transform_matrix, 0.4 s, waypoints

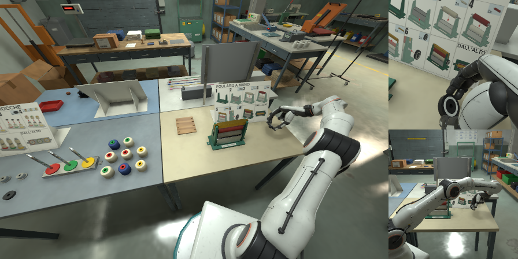R 768 -128 912, -26 36 -90, 88 48 -6, 46, tips 21 34 176, 33 99 178, 9 102 178, -14 60 79, -31 59 72. Base. Camera 17 181 1543, 63 22 -74, 32 -95 0
matrix: -0.405 0.877 -0.260 0.768 0.804 0.477 0.355 -0.128 0.435 -0.065 -0.898 0.912; gripper: 0.046; thumb: 0.021 0.034 0.176; index: 0.033 0.099 0.178; middle: 0.009 0.102 0.178; ring: -0.014 0.060 0.079; little: -0.031 0.059 0.072
base: 0.000 0.000 0.000

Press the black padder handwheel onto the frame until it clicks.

matrix: -0.178 0.869 -0.462 0.731 0.550 0.477 0.686 -0.067 0.816 -0.132 -0.562 0.918; gripper: 0.031; thumb: 0.023 0.064 0.168; index: 0.031 0.085 0.174; middle: 0.008 0.085 0.173; ring: -0.014 0.061 0.079
